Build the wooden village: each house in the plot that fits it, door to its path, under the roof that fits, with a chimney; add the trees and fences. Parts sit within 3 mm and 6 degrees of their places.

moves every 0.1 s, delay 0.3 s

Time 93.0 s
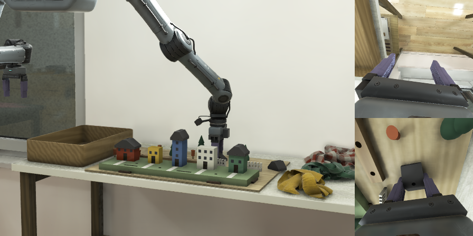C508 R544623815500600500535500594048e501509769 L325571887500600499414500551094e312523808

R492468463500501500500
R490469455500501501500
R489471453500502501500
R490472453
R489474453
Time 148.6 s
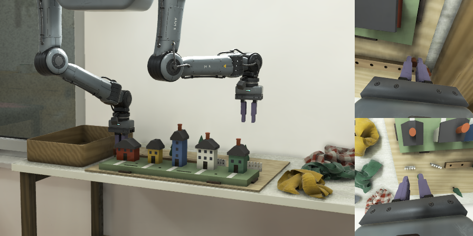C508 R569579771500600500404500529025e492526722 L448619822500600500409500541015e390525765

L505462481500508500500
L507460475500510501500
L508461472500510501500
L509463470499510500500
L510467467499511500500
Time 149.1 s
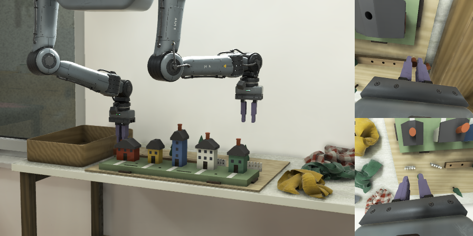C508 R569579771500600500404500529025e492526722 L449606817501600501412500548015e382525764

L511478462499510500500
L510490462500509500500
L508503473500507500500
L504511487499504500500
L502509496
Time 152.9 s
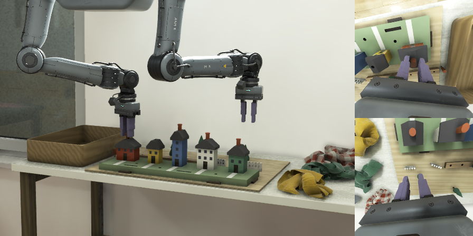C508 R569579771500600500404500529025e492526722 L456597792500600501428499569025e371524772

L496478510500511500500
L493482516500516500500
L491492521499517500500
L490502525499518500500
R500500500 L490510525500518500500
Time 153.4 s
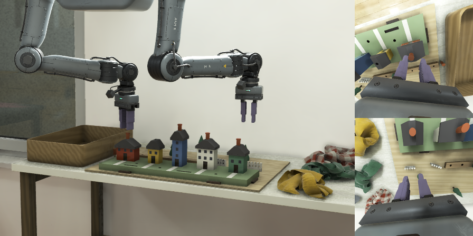C508 R569579771500600500404500529025e492526722 L455589795500600501438499578031e369524776

L490513525501518500500
L490515525500518500500
L491516524500518500500
L491516523500518500500
L491516523501518500500
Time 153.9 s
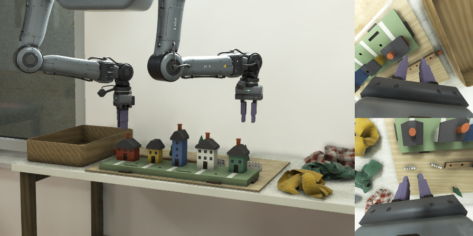C508 R568579771500600500404500529025e492526722 L449593810501600500471500596031e370524768

L491517523501518500500
L491517523500518501500
L491517522500518500500
L491518522500518500500
L491519521500518500500
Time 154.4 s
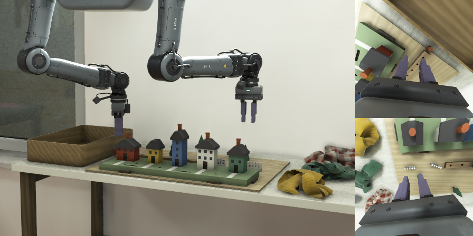C508 R568579771500600500404500529025e492526722 L444603822500600500506500600031e375525769

L493519520500517500500e506502515
L494520514500514500500e504502513
L497518508500509500500e502501512
L498511504500504500500e500500507
Le500499502
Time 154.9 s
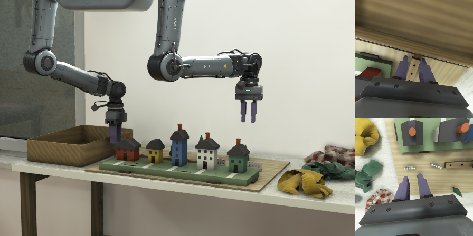C508 R569579771500600500404500529025e492526722 L441612833500600500535500594031e378526775

hold
hold
hold
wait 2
L501508500
L501514501500500500469
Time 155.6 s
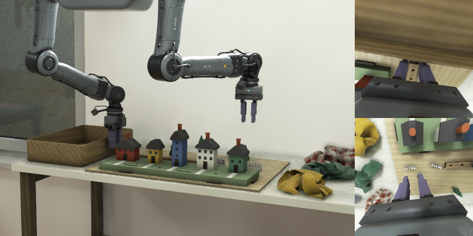C508 R569579771500600500404500529025e492526722 L440616834500600500541500591031e379526778

L501512501
L500508500
hold
L500501500
hold
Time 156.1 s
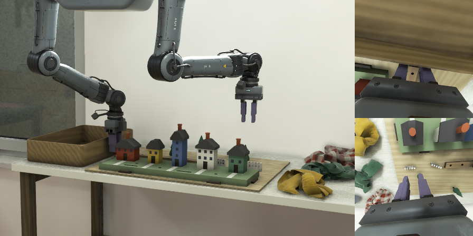C508 R569579771500600500404500529025e492526722 L440621834500600500541500591031e380526780

hold
hold
hold
hold
L501489500
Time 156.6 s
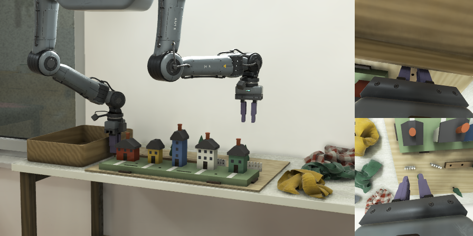C508 R569579771500600500404500529025e492526722 L440622834500600500541500591016e380526780

L502477498500501500500
L508468490500502500500
L515463481500503500500
L522465473500503500500
L525469469500503501500
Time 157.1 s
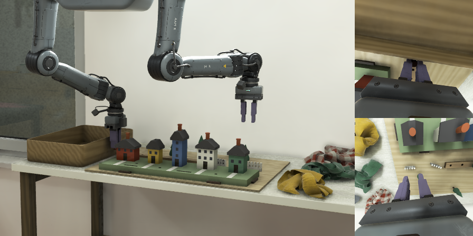C508 R569579771500600500404500529025e492526722 L441615833500600500542500591015e379526778

L527473467500503501500
L529476466500503500500
L530479464499503499500
L530480464499503500500
L531481463500503500500
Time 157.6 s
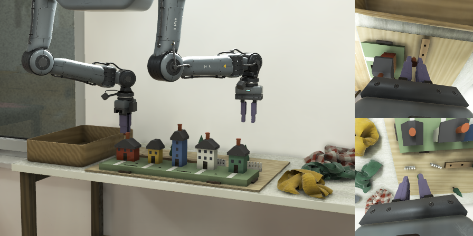C508 R569579771500600500404500529025e492526722 L454597817500600501547500588015e377525773

L531482463500503500500
L530484463499503500500
L531486463499503500500
L531494463500503500500
L528502466500503500500
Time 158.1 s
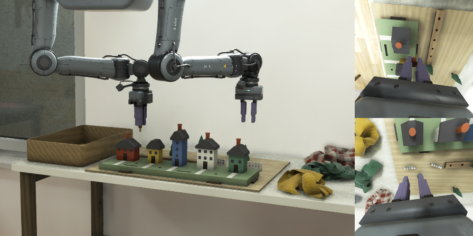C508 R568579771500600500404500529025e492526722 L470586797500600500552500586015e381526776

L518511478
L507517491500501499500
L501512498500501499500
hold
L500501500
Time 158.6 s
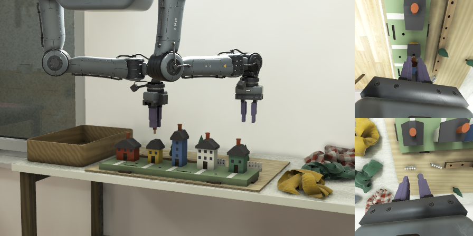C508 R569579771500600500404500529025e492526722 L483587780499600500556500583015e392526779

hold
hold
hold
hold
L500504501499500500500
L500508501
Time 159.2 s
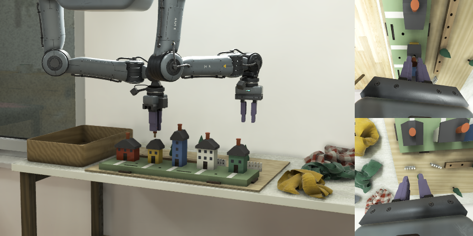C508 R569579771500600500404500529025e492526722 L483589780500600500556500583015e392526779

L500509500
L501508500
L500506500
hold
L498506501
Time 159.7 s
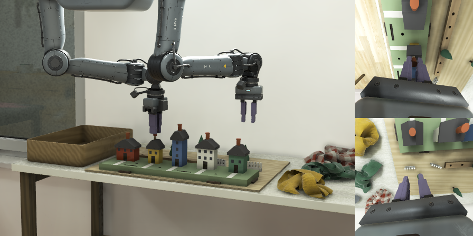C508 R568579771500600500404500529025e492526722 L483592780500600499556500583015e393526779

hold
L498505501
L498500501
L498496500
L499495500
hold
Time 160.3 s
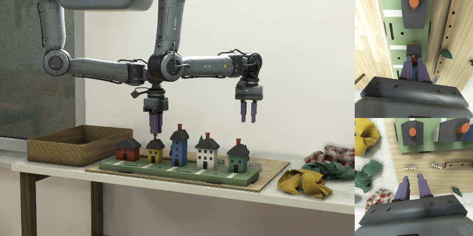C508 R569579771500600500404500529025e492526722 L483592780500600499556500583015e393526778

hold
L500499500
hold
hold
hold
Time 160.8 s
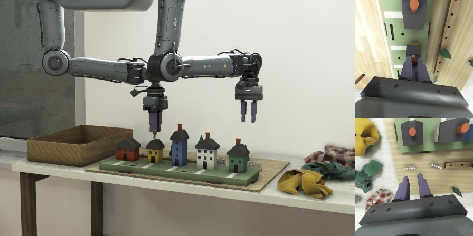C508 R569579771500600500404500529025e492526722 L483591781500600499556500583015e393527778

L501501500499500498500
L501501500499500495500
L500501500499500494500
L500502500499500495500
L501505499
L501508500
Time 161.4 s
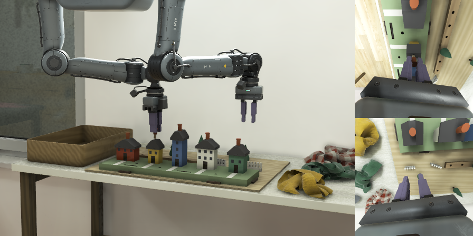C508 R569579771500600500404500529025e492526722 L483590780504600498556499583015e391527778

L500506501
hold
hold
L500504499
L500508500500500500510
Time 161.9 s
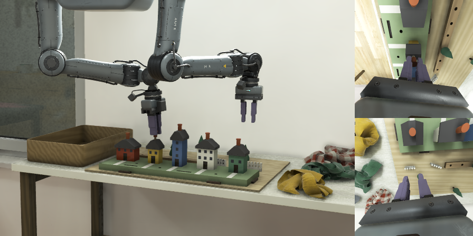C508 R569579771500600500404500529025e492526722 L483593781508600497556498583015e389527777

L500506500
hold
hold
hold
hold
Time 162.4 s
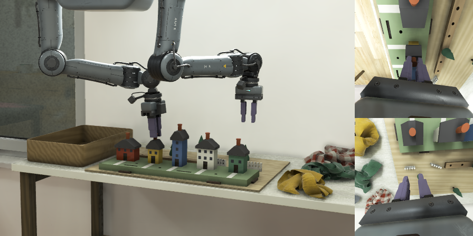C508 R569579771500600500404500529025e492526722 L483595780508600497556498583015e390527778

hold
hold
hold
hold
hold
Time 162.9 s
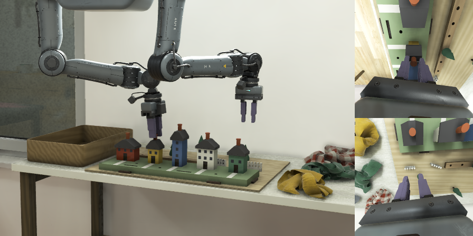C508 R569579771500600500404500529025e492526722 L483595780508600497556498583025e390527778

hold
hold
hold
hold
hold
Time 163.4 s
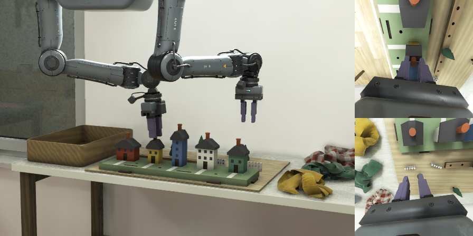C508 R569579771500600500404500529025e492526722 L483595780508600497556498583025e389527778

hold
R498500501500499500523 L500498500
R490499505500496500500 L498489502500498500500
R479499511500492500500 L492480505500496500500
R466503517500487500500 L478480514500490501500
R457509522500484500500 L466484523500484501500
R453512524500483501500 L459488527500482501500
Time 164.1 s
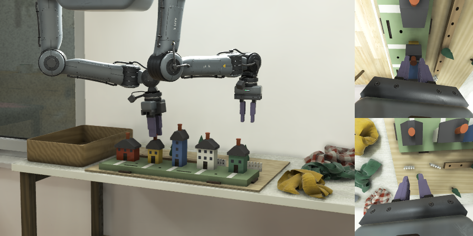C508 R567579772500600500404500527025e492526721 L483593781508600498555497583025e389527777

R453512524500483501500 L458491529500482501500
R454513525500482500500 L458494529500482501500
R454513524500482500500 L457495529500482501500
R454514524500482500500 L457496529500482502500
R453514525500482501500 L457496529500482502500
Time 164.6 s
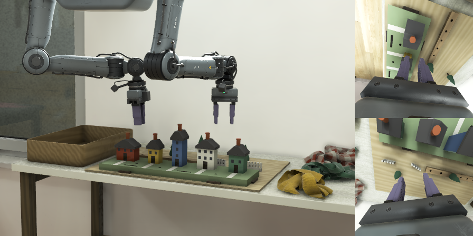C508 R544583785500600500400500498048e489524713 L466585793508600499530498595025e373525773

R454514525500483501500 L459496529500482501500
R454514525501483501500 L459495529500482501500
R456516523501483500500 L458495529500482501500
R458517522500484500500 L458496529500482501500
R471517516500488500500 L458496529500482501500
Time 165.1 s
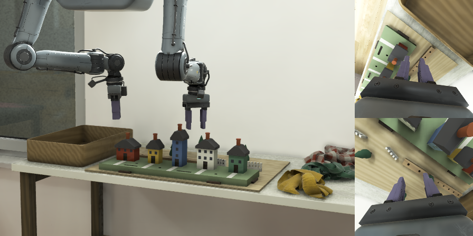C508 R516592800500600499408500461048e500525713 L440582811505600501493499600025e364519756

R485516509501493501500 L458496530500482502500e518501490
R495511503501497501500 L458496529500482502500e520503497
L458496529500482501500e523505503
R500500501 L459496529500481501500e524507509
L459496529500481501500e521509516
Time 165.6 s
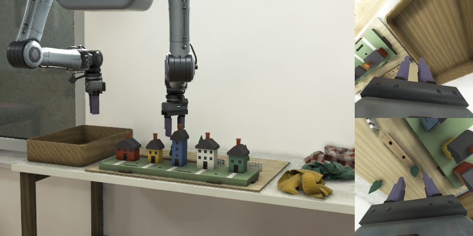C508 R501600809500600500418500442048e504526720 L419580826503600502462500593025e373518746

L458496530499482501500e516509522
L459496529499482501500e511509528
L459497530500482501500e506509530
L461500528499483501500e502508531
L469503522499487501500e499505526
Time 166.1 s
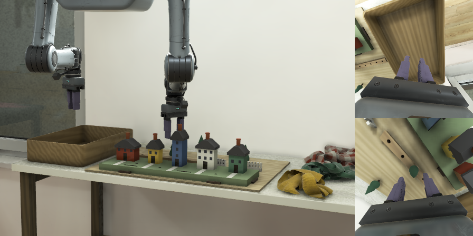C508 R501601809500600500419500442048e503526720 L395578842501600501432500574025e386522751

L479504515500491500500e498503518
L490504507500495500500e498501508
R500500500 L497502502e499500502
L500500500
hold
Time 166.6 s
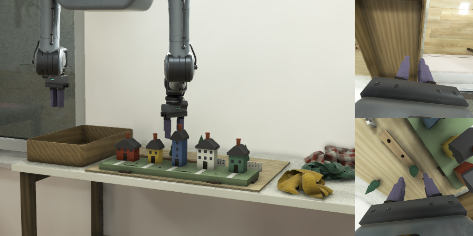C508 R500601809500600500419500442048e503526720 L377578855501600500415501552025e388526766

R500503500
R500516500
R500531500
R500538500e499501512
R500537500500500500475e498501513
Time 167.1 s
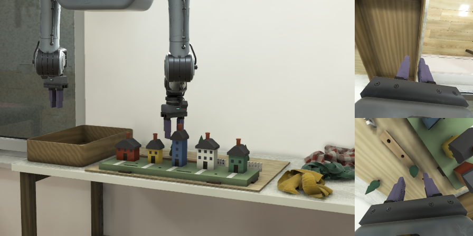C508 R501602809500600500419500442048e504526721 L376578856500600500414500551025e388526767

R500525500e499501510
R501512499
hold
R500501500
hold
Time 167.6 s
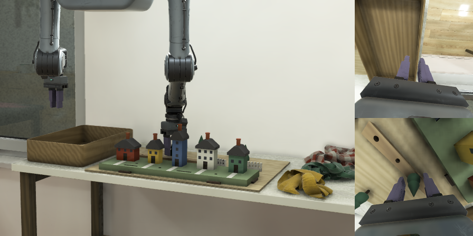C508 R500619809500600500419500442048e504527726 L376578856500600500414500551025e388526766

hold
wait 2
R500488500
R499475500500499500500
R494464497500496500500
R486458493499494500500
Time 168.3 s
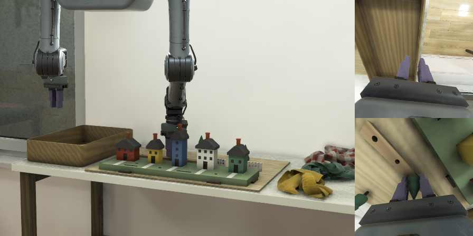C508 R501620809500600500419500442032e504527727 L376578856500600500414500551025e388526767

R473463487499493500500
R463472481500493500500
R458482475500493500500
R457487471500493500500
R461489466500493500500
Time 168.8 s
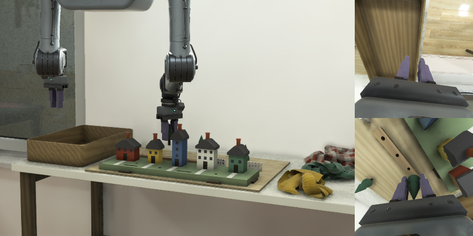C508 R494601806500600500424500435032e504526718 L376578856500600500414500551025e388526767

R467491462499492501500
R474501459499492501500
R480513460500493500500
R488529471500493500500
R494541484500494501500
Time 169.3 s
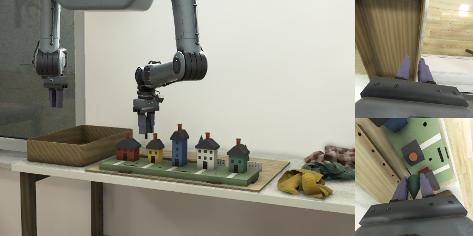C508 R472593790500600500434500425032e512524709 L376578856500600500414500551025e388526767

R496537494500495501500
R499526498500497500500
R500514500
hold
hold
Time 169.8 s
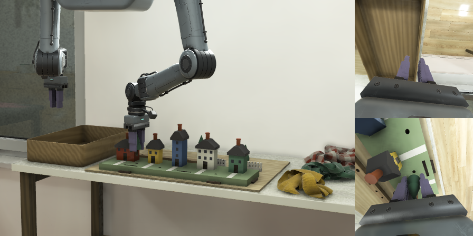C508 R466609776500600500443500418032e517523709 L376578856500600500414500551025e388526767

hold
hold
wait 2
R501503500500500501500
R502507499
R501508499500500501500
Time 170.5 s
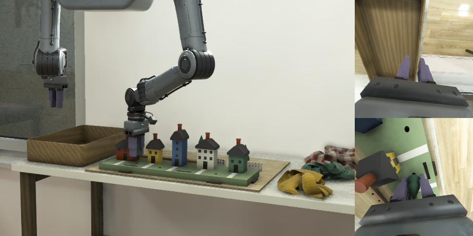C508 R466612776500600500444500417032e517523710 L376578856500600500414500551025e388526767

R501508501
hold
R500502500
R500500500
hold
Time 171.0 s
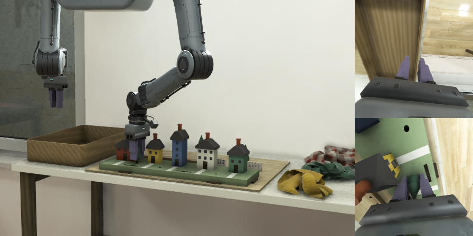C508 R466616776499600500444499417032e516523709 L376578856500600500414500551025e388526767

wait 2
R500504500
R500508500500500500510
R500506500
R500502500
hold
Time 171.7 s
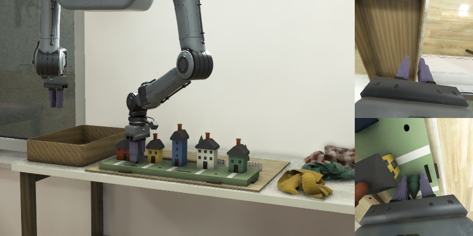C508 R466617776499600500444499417032e516523710 L376578856500600500414500551025e388526767

hold
hold
hold
hold
hold
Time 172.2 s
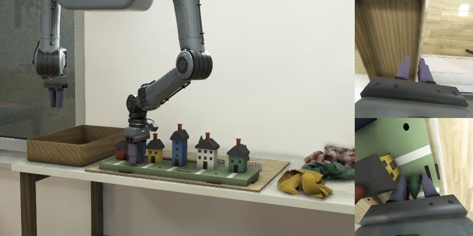C508 R466618776499600500444499417042e515524710 L376578856500600500414500551025e388526767

hold
hold
hold
R500498500
R500488500
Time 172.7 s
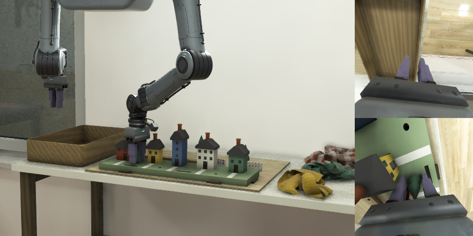C508 R466618776499600500444499417042e515524710 L376578856500600500414500551025e388526767

R500476500500501500506
R501465500500505500500
R502457502501510501500
R505455505501514502500
R509458510501517502500
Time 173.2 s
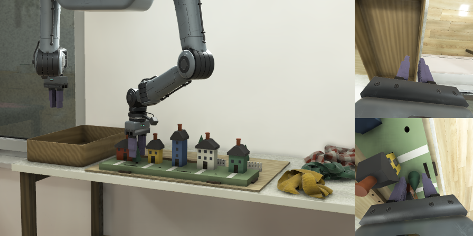C508 R466611776499600500443499418042e516523709 L376578856500600500414500551025e388526767

R517467519502518501500
R525478527502519501500
R530489531502519501500
R531497533502518501500
R532502534502518501500
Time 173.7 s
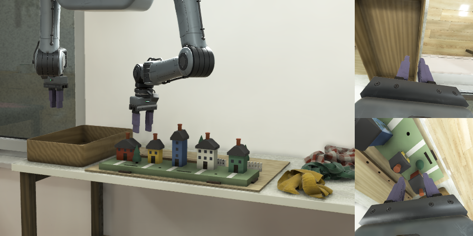C508 R472589782496600504421500438048e516521701 L376578856500600500414500551025e388526767

R533504534503518501500
R533506534503518500500
R533507533503518500500
R532507533503518500500
R532507533503518500500
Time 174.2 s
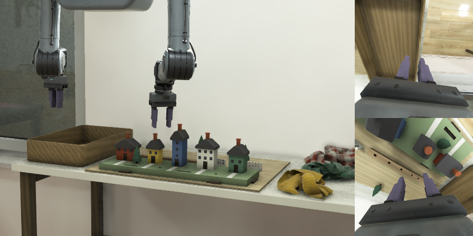C508 R490589800496599510405499469048e502523704 L376578856500600500414500551025e388526766

R533507534503518499500
R533507534503518499500
R533508533503518499500
R533508533503518500500e499501535
R533510532502519499500e500499536
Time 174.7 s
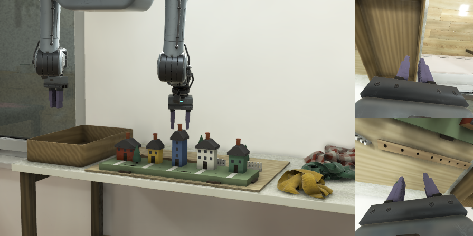C508 R509593818500599515400500503048e498526719 L376578856500600500414500551025e388526766

R530511530502518499500e504498535
R522513522502513499500
R513514513502507499500
R505510505501503499500
hold
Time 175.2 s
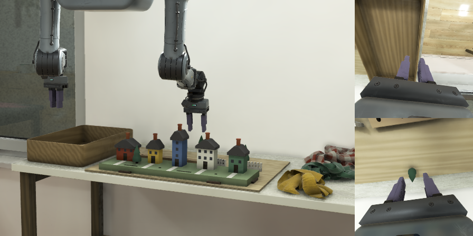C508 R526599835507598518407500537048e499526738 L376578856500600500414500551025e388526766

R501500500
hold
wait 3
R501516502
R502532505
R502537508
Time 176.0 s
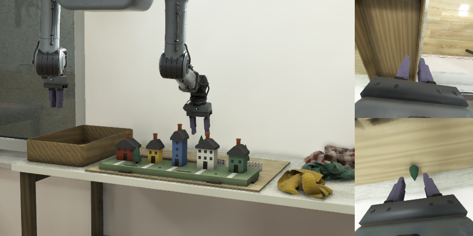C508 R529602837509598519409500541048e500525743 L376578856500600500414500551025e388526767

R502535508500500500475
R501524505
R501511501
R500504500
hold
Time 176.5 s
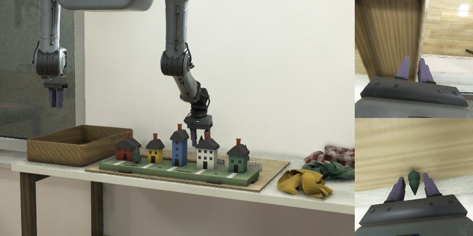C508 R530617840509598519409500540048e501523752 L376578856500600500414500551025e388526766

hold
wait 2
R500491498500503500500
R498480494500507500500
R493472485500511500500
R489470475500515500500
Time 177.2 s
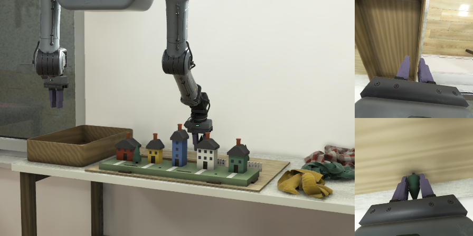C508 R530620841509598519409500541032e502523754 L376578856500600500414500551025e388526767

R485470468500518500500
R483470464500518500500
R481471461500516500500
R480472460499515500500
R480473460499513500500
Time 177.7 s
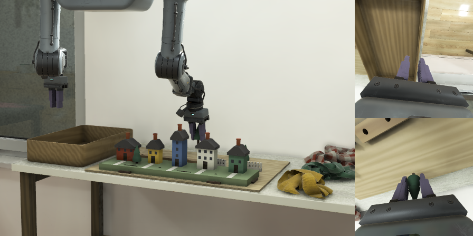C508 R525606831513598517420500561032e496526739 L376578856500600500414500551025e388526767

R480474460499512500500
R481476462499510500500
R482478466500508500500e563492494
R482479466500506501500e578485505
R482480462499506501500e582476513
